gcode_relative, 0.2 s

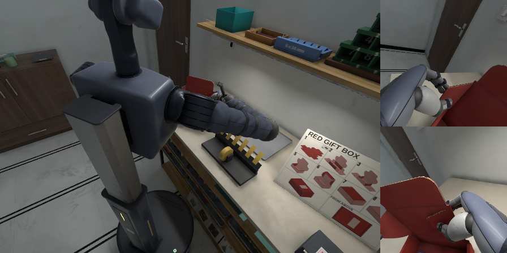R 608 -86 162, 6 85 -53, 100 -7 0, 2, tips 14 36 123, 23 54 125, 9 54 124, -11 43 56, -22 42 51. L 561 109 166, 70 -48 -53, -57 -82 0, 17, tips 16 -31 124, 23 -64 125, 7 -63 125, -10 -42 57, -22 -41 52. Base. Camera -355 -392 807, 68 30 -67, 42 -91 2

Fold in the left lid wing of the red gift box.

T1 G91 G1 X0.0 Y0.0 Z0.0 A0.0 B0.0 C0.0 S0.0
T2 G91 G1 X10.6 Y26.9 Z-0.6 A0.5 B1.1 C-13.7 S49.8
T2 M100 (thumb) 0.1 8.9 0.0
T2 M100 (index) 0.9 -5.8 -0.1
T2 M100 (middle) -1.0 -8.6 0.6
T2 M100 (ring) 0.1 1.2 3.9
T2 M100 (little) -0.2 0.9 2.2
